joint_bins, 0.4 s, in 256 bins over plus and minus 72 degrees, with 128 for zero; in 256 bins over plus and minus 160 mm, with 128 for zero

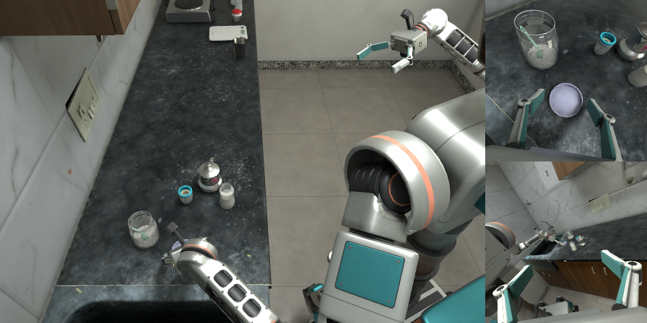R joints 51 43 -36 103 -80 83 -61, 507 -101 369, -10 96 -27, 97 4 -22, 144. L joints -46 36 49 113 -133 70 -38, 328 666 31, 60 3 -80, 5 -100 1, 97. Torso joints 349. Camera -219 725 986, 62 -29 -73, -43 -90 -1

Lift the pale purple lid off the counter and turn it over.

129 127 127 127 127 128 128 255 134 128 122 120 127 125 125 102 128
